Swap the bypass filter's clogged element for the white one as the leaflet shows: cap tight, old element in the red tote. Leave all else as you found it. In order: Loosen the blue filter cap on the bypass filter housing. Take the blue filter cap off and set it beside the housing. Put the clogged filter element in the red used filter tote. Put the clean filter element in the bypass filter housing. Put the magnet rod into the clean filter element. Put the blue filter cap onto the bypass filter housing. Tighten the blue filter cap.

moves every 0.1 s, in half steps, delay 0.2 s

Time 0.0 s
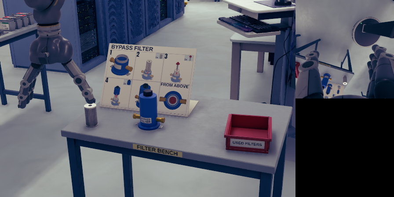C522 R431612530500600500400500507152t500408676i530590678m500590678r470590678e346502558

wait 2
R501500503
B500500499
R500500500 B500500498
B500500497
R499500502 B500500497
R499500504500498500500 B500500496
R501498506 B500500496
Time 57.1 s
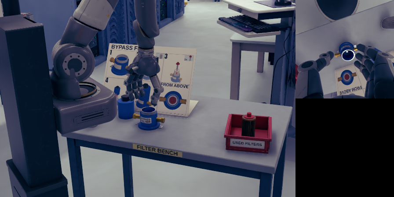C522 R485660647495600505428493569067t500454676i530544678m500544678r470544678e484512585

R396504529
R397506528
R396506529499500502500
R399506529
R407506527500500500500
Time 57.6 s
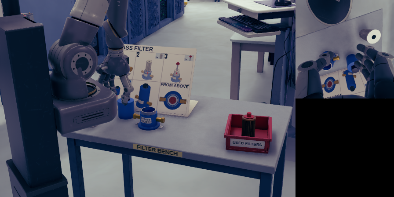C522 R456662655495600505427494569067t500454676i530544678m500544678r470544678e473511599

R420504523
R441502516
R463502509
R482500505
R494500501
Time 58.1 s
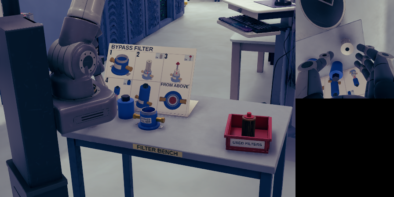C522 R435663661496600504428494569067t500454676i530544678m500544678r470544678e465513608

hold
hold
hold
hold
hold
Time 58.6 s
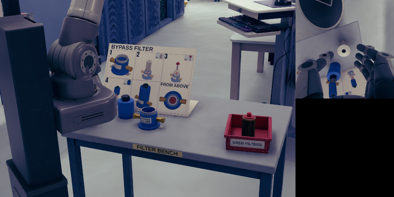C522 R433663662495600504428494569067t500454676i530544678m500544678r470544678e464513609

R503506499
R504514498
R504516498
R503518499
R501528498
R500536500
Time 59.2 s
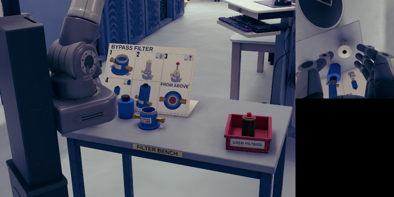C522 R434667662495600504428494569067t500454676i530544678m500544678r470544678e464515612

R500532500
R500524500t500504500i500496500m500496500r500496500
R501516498t500512500i500488500m500488500r500488500
R501510498t500512500m500488500r500488500
R500504500t500512500i500488500m500488500r500488500
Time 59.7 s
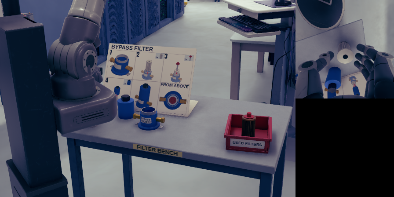C522 R434674662495600504428494569059t500457676i530540678m500540678r470540678e463519618

Rt500512500i500488500m500488500r500488500
Rt500499500i500488500m500501500r500488500
Rt500502499i500501500m500498499r500500499
Rt500506498i500503499m500495498r500502499
Rt500511497i500501499m500492498r500501499
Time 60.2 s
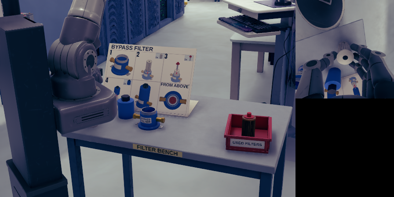C522 R434675662495600504428494569047t500464676i530524678m500535679r470523678e463519619

R501498498t500513497i500497499m500491498r500497499
R507484497m500490498
R518468498m500488497r500497499
R547462495i500498499m500486497
R572462493i500498500r500498500
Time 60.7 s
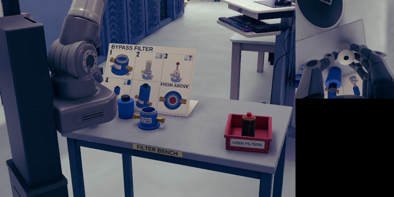C522 R435671661496600504427494569044t500469676i530524677m500536679r470523677e465517615

R588464491e555486438
R592462492
R592462492501500503500
R592462492t500511497i500498499m500485497
R595462491
